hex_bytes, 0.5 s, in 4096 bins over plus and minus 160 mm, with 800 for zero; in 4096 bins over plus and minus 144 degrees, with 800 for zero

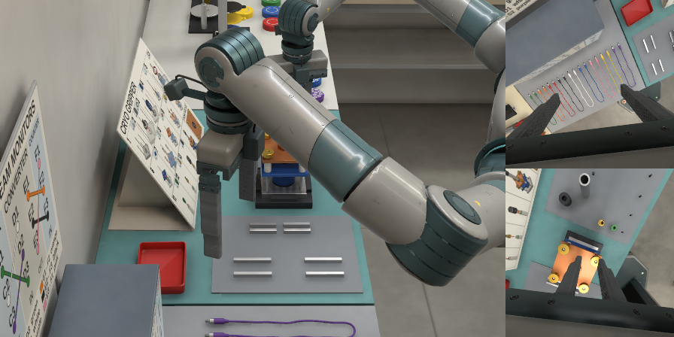R 106 1025 1636, 1 100 0, 97 -1 25, 34. L -24 767 955, 0 100 0, 34 0 94, 128. Base. Camera 1979, 1 58 82, 100 -1 0

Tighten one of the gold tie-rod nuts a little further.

8566DC7F38008026EFBB9800800800800800800000800800800
